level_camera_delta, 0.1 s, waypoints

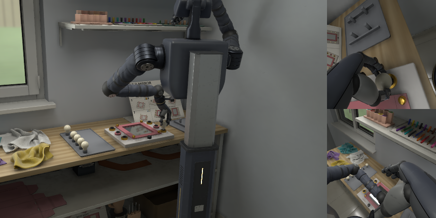R 101 45 1817, -26 87 -42, -85 0 52, 96, tips 15 -12 123, 21 106 124, 4 106 125, -13 107 122, -28 104 102. L 32 663 1921, -16 97 -19, -62 -25 -74, 30, tips 16 -25 124, 24 -70 125, 6 -70 125, -10 -40 63, -21 -39 57. Base. Camera 1503, 1 28 96, 100 -5 0

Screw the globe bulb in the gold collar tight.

R501500500500501500500t500500500 L501500501500578499485t501476493i499512497m500513497r500500496l501499497 B500500500
